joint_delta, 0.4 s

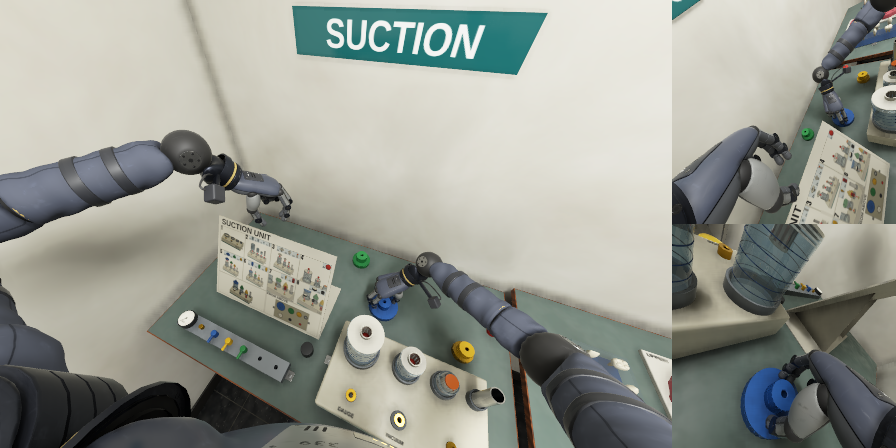R joints 42 22 -65 60 90 -65 -89, 485 -85 796, 0 1 -100, -31 95 1, 53, tips 15 13 124, 24 81 126, 6 81 125, -10 40 66, -21 39 60. L joints 94 72 -92 117 96 -55 -7, 480 240 1151, 0 0 -100, -64 77 0, 34, tips 15 -22 125, 24 -71 125, 7 -71 126, -10 -41 65, -21 -39 60. Torso joints 830. Base. Camera 129 15 1542, 67 13 -73, 19 -98 0

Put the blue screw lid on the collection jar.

R508503483500513509500494t500506500i500496500m500496500r500500500l500500500 L500500500500500500500499t500500500i500500500m500500500r500500499l500500500 B500500500
